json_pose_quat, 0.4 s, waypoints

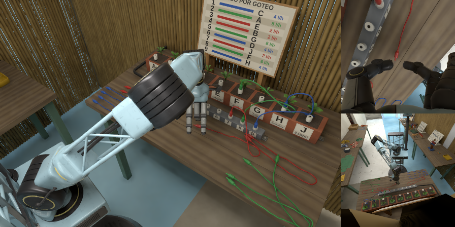R 713 -23 91, 0 -13 -99, -78 -62 8, 22, tips 0 -24 158, 30 124 157, 0 22 160, -30 125 157. Base. Camera 120 -594 953, 42 56 -72, 76 -65 -6
{"arm": {"position": [0.713, -0.023, 0.091], "rotation": [0.057, 0.900, -0.431, 0.029], "gripper": 0.022, "thumb": [0.000, -0.024, 0.158], "index": [0.030, 0.124, 0.157], "middle": [0.000, 0.022, 0.160], "ring": [-0.030, 0.125, 0.157]}, "base": [0.000, 0.000, 0.000]}

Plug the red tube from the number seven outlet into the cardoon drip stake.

{"arm": {"position": [0.710, -0.023, 0.004], "rotation": [0.044, 0.848, -0.528, -0.027], "gripper": 0.023, "thumb": [0.000, -0.025, 0.158]}}
